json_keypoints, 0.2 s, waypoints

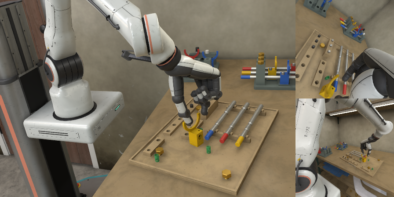R 575 -145 112, 11 -6 -99, 47 88 0, 25, tips 21 35 177, 22 100 178, 9 62 105, -14 57 94, -30 56 84. Base. Camera 766 -903 541, -36 83 -42, 93 34 -13
{"arm": {"points": [561.9, -138.4, 231.0, 564.7, -165.1, 111.9, 586.0, -125.6, 112.0], "thumb": [21.3, 34.6, 176.7], "index": [21.7, 99.7, 178.2], "middle": [8.7, 61.9, 105.5], "ring": [-13.8, 57.3, 93.9], "little": [-30.2, 55.9, 84.2]}, "base": [0.0, 0.0, 0.000]}

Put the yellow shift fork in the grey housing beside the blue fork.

{"arm": {"points": [561.7, -137.9, 219.8, 564.2, -165.0, 100.8, 585.9, -124.7, 100.8], "thumb": [21.2, 34.7, 176.7], "index": [21.6, 98.7, 178.0], "middle": [8.3, 62.3, 105.4], "ring": [-13.8, 57.3, 94.0], "little": [-30.3, 56.1, 83.7]}, "base": [0.1, -0.2, -0.001]}
